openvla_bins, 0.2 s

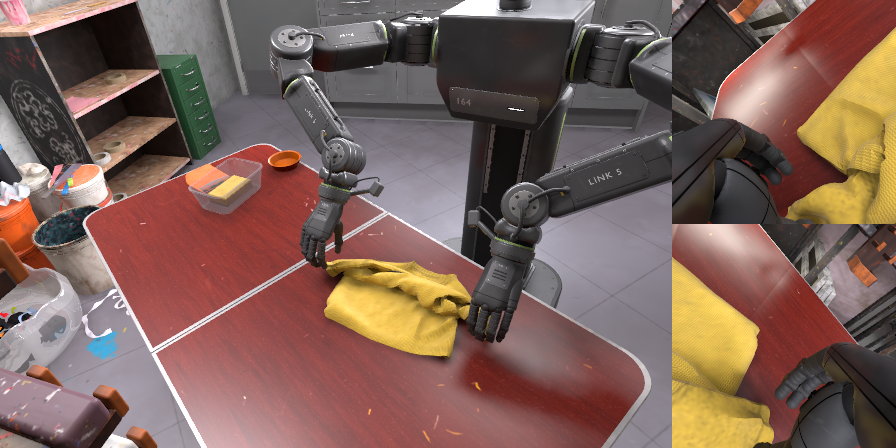R -12 66 871, 10 79 60, -58 54 -61, 39, tips 13 14 105, 17 65 105, 3 65 105, -11 65 102, -23 67 92. L 244 160 708, 10 79 60, 59 -54 60, 39, tips 13 -14 104, 17 -65 105, 3 -65 105, -11 -65 102, -23 -67 92. Base. Camera 619, -10 -79 -60

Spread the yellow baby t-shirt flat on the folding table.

129 119 122 127 120 124 122 128 128 128 128 128 128 128 128 128 128 128 128 128 128 128 128 120 122 129 132 132 122 128 128 128 128 128 128 128 128 128 128 128 128 128 128 128 128 128 128
